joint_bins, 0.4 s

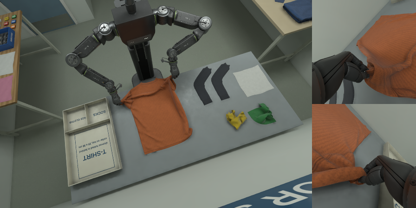R joints 73 71 -118 112 16 -38 86, 445 -323 42, 0 0 -100, 100 0 0, 0, tips 12 32 106, 18 44 106, 3 42 107, -11 38 102, -23 40 92. L joints 82 60 -109 136 30 -69 87, 422 175 158, 0 0 -100, -100 7 0, 0, tips 12 -33 104, 19 -43 106, 3 -41 105, -11 -38 102, -23 -40 92. Torso joints 793. Base. Camera 993 -82 1187, -35 5 -93, 30 95 -7

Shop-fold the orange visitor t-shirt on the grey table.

128 128 128 128 128 128 128 0 128 128 128 128 128 128 128 128 128 128 128 128 128 128 128 128 125 129 129 129 126 128 0 128 128 128 128 128 128 128 128 128 128 128 128 128 128 128 128 128 128 128
